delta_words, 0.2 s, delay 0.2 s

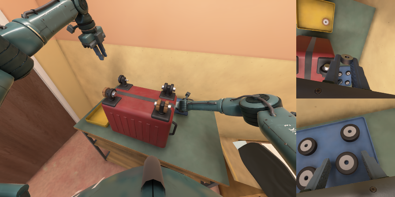R 253 552 552, 19 71 68, 96 0 -27, 62. L -244 171 552, 9 96 27, 33 -28 90, 21. Base. Head 2 41. Camera 590, 0 65 76, 100 0 0

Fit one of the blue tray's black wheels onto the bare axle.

R down 17 away 2 tipaway 0 L right 0 close 21 B500500500
